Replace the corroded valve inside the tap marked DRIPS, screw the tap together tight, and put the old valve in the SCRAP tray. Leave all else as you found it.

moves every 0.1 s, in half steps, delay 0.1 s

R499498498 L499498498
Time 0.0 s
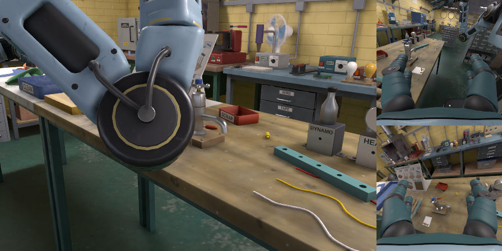C517 R514474415539529587582531452112t519434631i519566631m481566631r481434631e488525330 L407520475580507440441486420112t519566631i519434631m481434631r481566631e318534448

R494502499497498500500 L496494501503496503500
R489508499492494499500 L491488502508488506500
R476520499477486498500 L484474506515474519500
R460532499463476496500 L477458506524460529500
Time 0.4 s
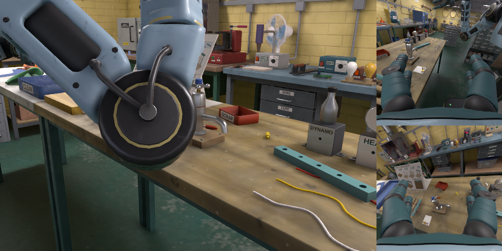C517 R513475415538531587583529453112t519434631i519566631m481566631r481434631e488524329 L406519476581510443444487418112t519566631i519434631m481434631r481566631e317534448

R447542502451466497500 L469446510527448540500
R439550504444458495500 L466438510528442547500
R435554507440452493500 L466434510526440551500
R435556507438450491500 L468432508523440553500
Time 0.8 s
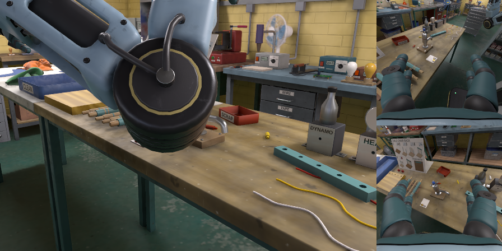C517 R505482416524552582591516463112t519434631i519566631m481566631r481434631e493517327 L402512478588536470471490405112t519566631i519434631m481434631r481566631e305528447

R441552507443452490500 L472432507517440556500
R448546506448456491500 L474432506511440558500e457356567
R461536503460466492500 L477434506506444555500e472338570
R473524502472476494500 L477442506499448550500e501360567
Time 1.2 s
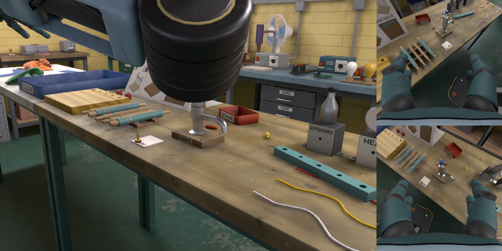C517 R495491417508575566599503484112t519434631i519566631m481566631r481434631e500502325 L397502480577564502505497400112t519566631i519434631m481434631r481566631e295510454

R483514498483484498500 L477450506497454541500e526410559
L481462505496464529500
L487472503498476520500
hold
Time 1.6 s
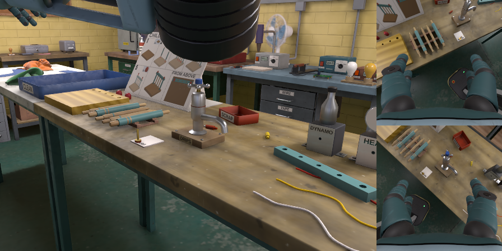C517 R493494417504581559600500493112t519434631i519566631m481566631r481434631e502493323 L394495482559579517529499404112t519566631i519434631m481434631r481566631e296493464

hold
hold
hold
hold
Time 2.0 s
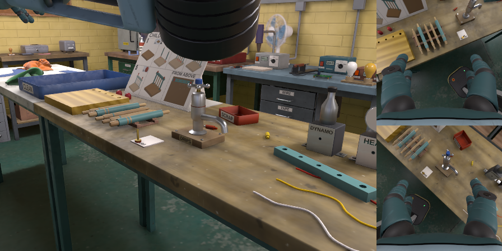C517 R492494417503581559600500493112t519434631i519566631m481566631r481434631e502492323 L394494482556581519532500405112t519566631i519434631m481434631r481566631e300492467

hold
hold
hold
R497498497 L497498497
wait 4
R499508498e500510500 L499508498e500508500
R499522498e500524500 L499522498e500522500
R497542497e498544501 L499542498e499536498
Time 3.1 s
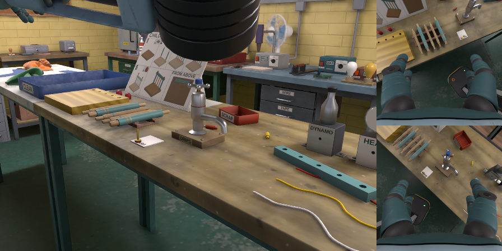C517 R492494417503581559600500493112t519434631i519566631m481566631r481434631e502493323 L393494482556581519532500405112t519566631i519434631m481434631r481566631e300492467

R497560497e498562501 L497558497e493548495
R497566497e498568501 L497566497e493556495
R500564497e498566501 L497564497e497560497
R500558497e500558500 L497558500e500558500
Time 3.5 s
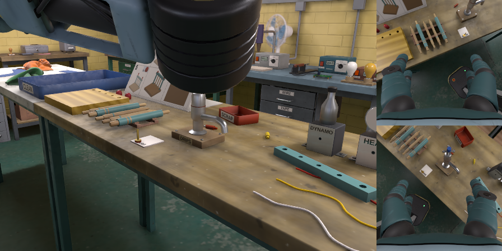C517 R492502417503581559600501493112t519434631i519566631m481566631r481434631e502501323 L394502482556581519532500405112t519566631i519434631m481434631r481566631e299499466

R500558497e500558500 L497558500e501560502
R499554498e502552499 L499554498e505560503
R499542498e504540499 L499542498e511558507
hold
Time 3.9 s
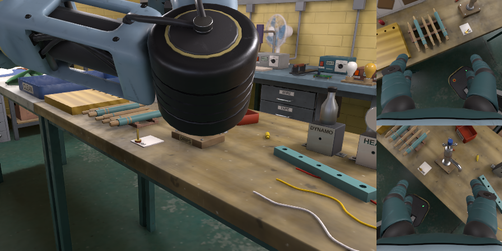C517 R492512417503581559600501493112t519434631i519566631m481566631r481434631e502511323 L393511482556581519532500405112t519566631i519434631m481434631r481566631e298508466

hold
R497502497
hold
hold
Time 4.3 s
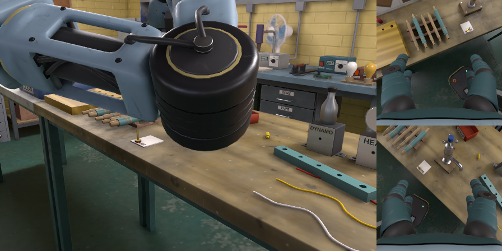C517 R493514417503581559600500493112t519434631i519566631m481566631r481434631e502513323 L393514482556581519532500405112t519566631i519434631m481434631r481566631e300513467

hold
hold
B504499497
B513498490
B526495482
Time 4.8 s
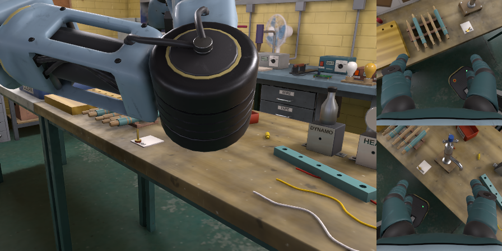C517 R493514417504581559600500493112t519434631i519566631m481566631r481434631e502514323 L394514482556581519532500405112t519566631i519434631m481434631r481566631e300513467

B537493474
L508504506 B546491467
B552490462
B555489460
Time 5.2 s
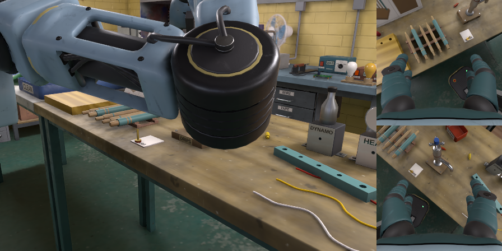C517 R506514419508581558599500486112t519434631i519566631m481566631r481434631e509514325 L412514491557581515525500403112t519566631i519434631m481434631r481566631e317513483

B555489461
B551489463
B545491467
B536493473
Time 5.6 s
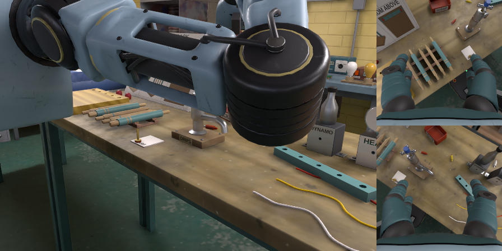C517 R528515422514581557597501475112t519434631i519566631m481566631r481434631e520514327 L443515503558581508514500401112t519566631i519434631m481434631r481566631e348513506

B526495481
B514497490
hold
hold
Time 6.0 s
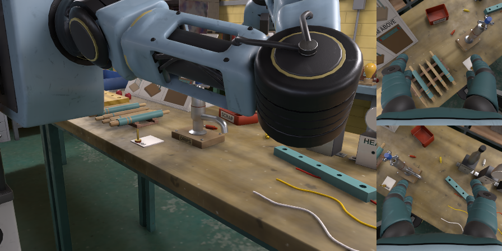C517 R540515421517581556595501469112t519434631i519566631m481566631r481434631e526514327 L460515508558581505508500400112t519566631i519434631m481434631r481566631e364513516

hold
hold
hold
hold
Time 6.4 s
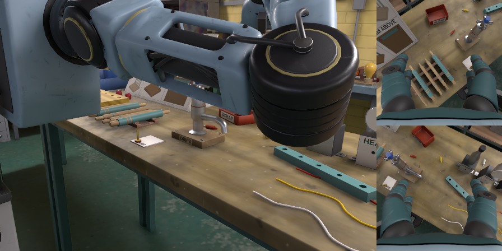C517 R539514420518581556595500469112t519434631i519566631m481566631r481434631e526514327 L458514507559581505508500400112t519566631i519434631m481434631r481566631e364513516

hold
hold
R488498507497504500500t500507500i500493500m500493500r500507500e507480502
R483500517493512504500t500512500i500488500m500488500r500512500e517466512
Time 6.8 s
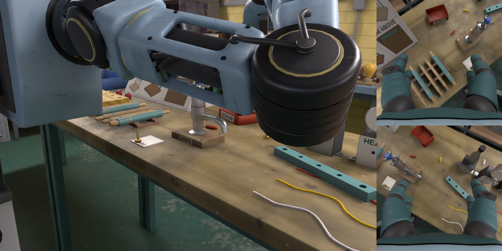C517 R539514421518581556595501469112t519434631i519566631m481566631r481434631e526514327 L459514507559581505508500400112t519566631i519434631m481434631r481566631e364513516

R472502529487520506500t500512500e537472548
R462504539484528508500t500511500i500489500m500489500r500511500e552496592
R452502552479534509500t500511500i500489500m500489500r500511500e563510637
R430504578471546516500t500511500i500489500m500489500r500511500e567490691
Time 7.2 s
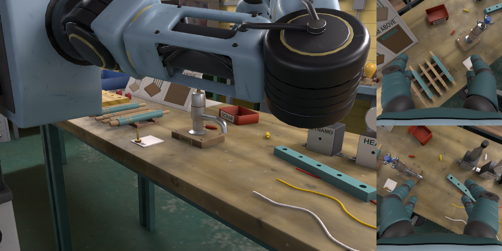C517 R536515424520584550592501461091t519447631i519554631m481554631r481446631e530510333 L459514507559581505508500400112t519566631i519434631m481434631r481566631e365513516

R409504603464560522500t500511500i500489500m500489500r500511500e554456730
R395504621459572526500t500511500i500489500m500489500r500511500e531420736
R390504627459578529500t500511500i500489500m500489500r500511500e497398717
R396504619464576532500t500511500i500489500m500489500r500511500e476396675
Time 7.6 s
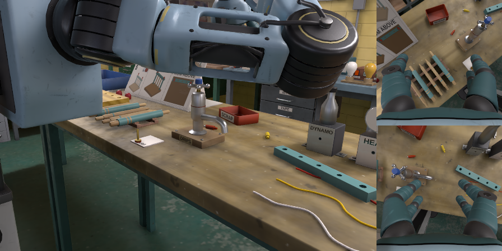C517 R524517438520594528577503436065t519460631i519542632m481542632r481458632e540507365 L459515507559581505508500400112t519566631i519434631m481434631r481566631e365513516

R410504605471570531500t500512500i500489500m500489500r500511500e463406637
R428504585480558529500t500512500i500488500m500488500r500512500e462426599
R444506570489546527500t500506499i500488499m500488499r500512499e466446569
R459504551495534522500t500505499i500494499m500494499r500506499e476466543
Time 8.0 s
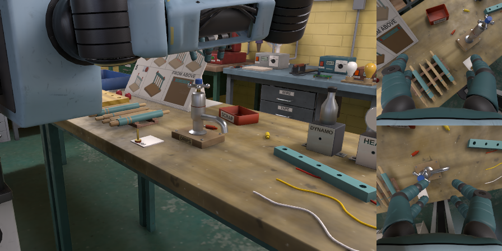C517 R509517456510599504546498411039t519474632i519530632m481530632r481470632e536491390 L459515508559581505508500400112t519566631i519434631m481434631r481566631e364513516

R474504534498524517500i500498499m500498499r500502499e483476527
R484500518t500507499i500492498m500492498r500508498
Rt500501500i500497500m500497500r500503500
Rt500506498i500489497m500489497r500511497
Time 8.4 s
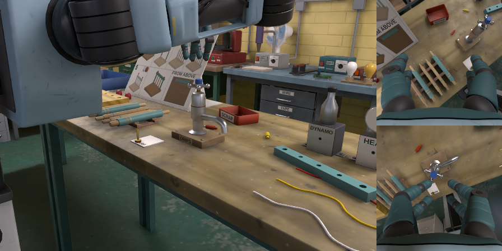C517 R504518463501600499532499405027t519480631i519523631m481523631r481477631e532486396 L459515508559581505508500400112t519566631i519434631m481434631r481566631e364513516

Rt500498501i500501501m500501501r500499501
R500500497t500498501
hold
hold
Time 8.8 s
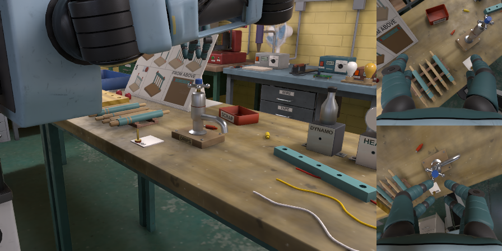C517 R504518463500600500531500405021t519481631i519518630m481518630r481482630e532486396 L459515508559581505508500400112t519566631i519434631m481434631r481566631e364513516

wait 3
R502500496
hold
hold
R499498496
hold
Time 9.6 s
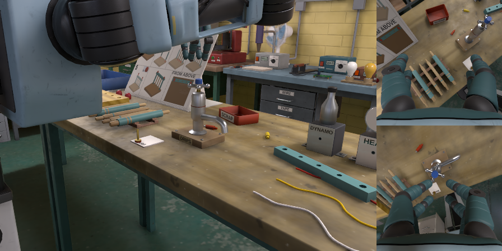C517 R504518463500600500531500405024t519480631i519520631m481520631r481480631e532486396 L459515508559581505508500400112t519566631i519434631m481434631r481566631e364513516

hold
R498502501500518500500e496482498
R497506505500540500500e492462494
R497510513500576500500e489454493
R498512517500606500500
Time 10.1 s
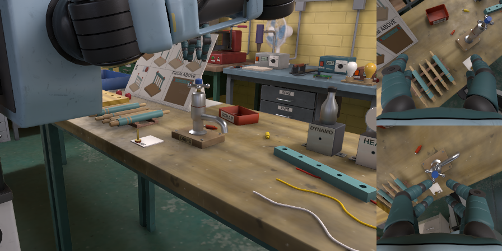C517 R504519464500600500520500402024t519480631i519520631m481520631r481480631e532484396 L459515508559581505508500400112t519566631i519434631m481434631r481566631e364513516

R501516520500626500500
R503518523500636500500
R507518521502640499500
R509518521502642499500
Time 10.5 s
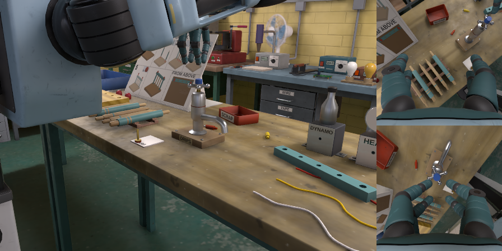C517 R504521467500600499455499411024t519480631i519520631m481520631r481480631e530479396 L459515508559581505508500400112t519566631i519434631m481434631r481566631e364513516

R513518515502642499500
R516518513502642499500
R518520509500642500500
R518520506501640502500e496488498
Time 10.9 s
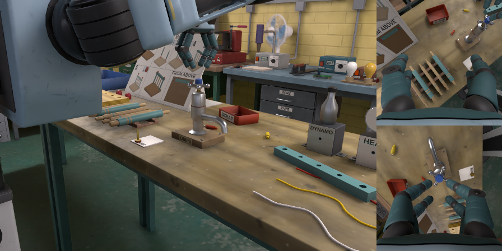C517 R506524470500600499405500467024t519480631i519520631m481520631r481480631e529478398 L459515508559581505508500400112t519566631i519434631m481434631r481566631e364513516

R518518500500636500500e498488494
R516516497502626499500
R513512494502602499500
R508508494502572499500
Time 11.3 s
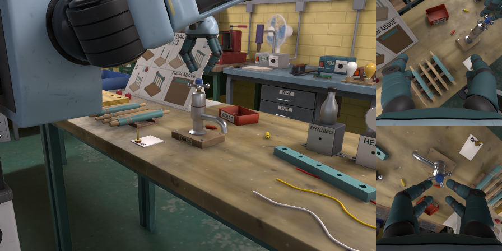C517 R508528471500600499408500538024t519480631i519520631m481520631r481480631e528476397 L459515508559581505508500400112t519566631i519434631m481434631r481566631e364513516

R506504495500542500500
hold
hold
hold
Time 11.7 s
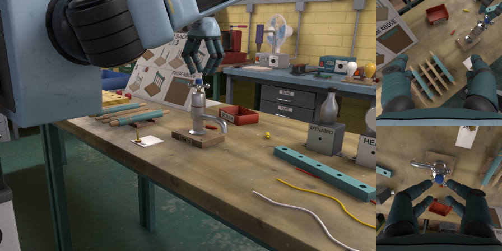C517 R509528471500600499420500560024t519480631i519520631m481520631r481480631e528476397 L459515508559581505508500400112t519566631i519434631m481434631r481566631e364513516

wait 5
R502506496500514500500
R503512495503526500500
R505520493503540500500
R505526491500546500500
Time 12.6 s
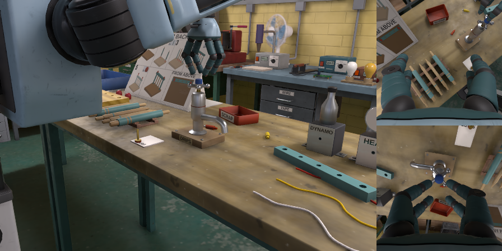C517 R510529471500600500423500564024t519480631i519520631m481520631r481480631e529476397 L459515508559581505508500400112t519566631i519434631m481434631r481566631e364513516

R504526492500538500500
R501524494
R500516497
R500508497
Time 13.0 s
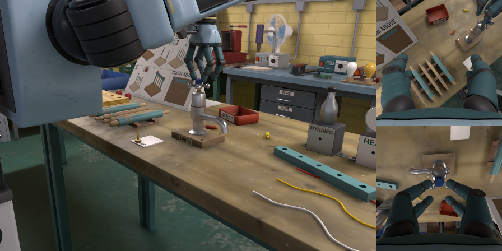C517 R510533470500600500438500579024t519480631i519520631m481520631r481480631e529477396 L459515508559581505508500400112t519566631i519434631m481434631r481566631e364513516

hold
hold
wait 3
Rt500505500i500495500m500495500r500505500
hold
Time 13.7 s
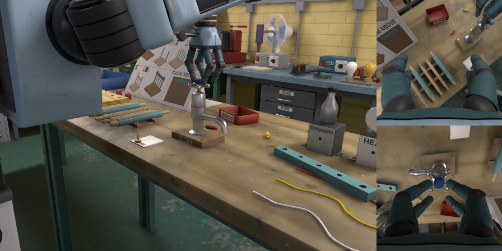C517 R510534470500600500439500579024t519480631i519520631m481520631r481480631e529477396 L459515508559581505508500400112t519566631i519434631m481434631r481566631e364513516

Rt500505500i500495500m500495500r500505500
Rt500501500i500495500m500495500r500505500
Ri500499500m500495500r500505500
Rt500505498i500494498m500495498r500505498
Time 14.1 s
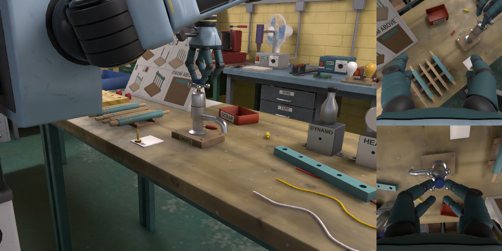C517 R510534470500600500439500579017t519483632i519516632m481515631r481485631e529477396 L459515508559581505508500400112t519566631i519434631m481434631r481566631e364513516

Rt500512495i500484493m500487494r500513494
Rt500518492i500476488m500479489r500521489
R499500498500488500500i500475487m500481489r500520489
R496498501500466500500t500517493i500475488m500485492
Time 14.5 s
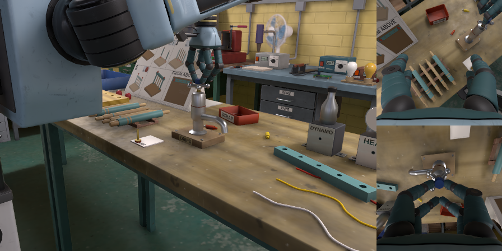C517 R510534470500600500439500579013t519486630i519515631m481506628r481494628e529477396 L459515508559581505508500400112t519566631i519434631m481434631r481566631e364513516

R491498505500434500500i500475487r500515492
R485498507500398500500
R479498507500370500500
R477498503500354500500
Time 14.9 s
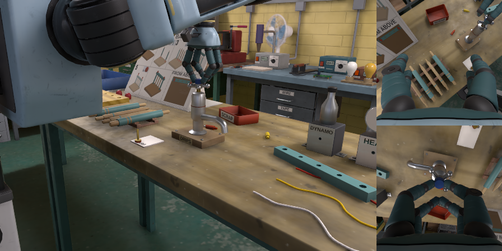C517 R509534471500600500414500552013t519486630i519515631m481505627r481495628e529478397 L459515508559581505508500400112t519566631i519434631m481434631r481566631e364513516

R474498500500348500500
R475498495500346500500
R475498489500346500500
R477498485500344500500
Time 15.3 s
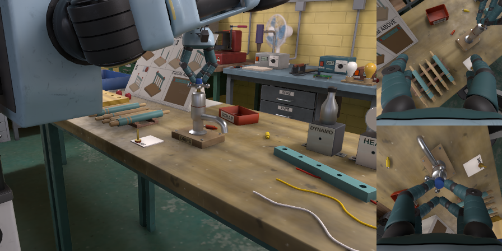C517 R505534472500600500404500473013t519486630i519515631m481505627r481495628e529481399 L459515508559581505508500400112t519566631i519434631m481434631r481566631e364513516

R481498480500344500500e506510495
R484498477500344500500
R488498473500346500500
R493498472500346500500
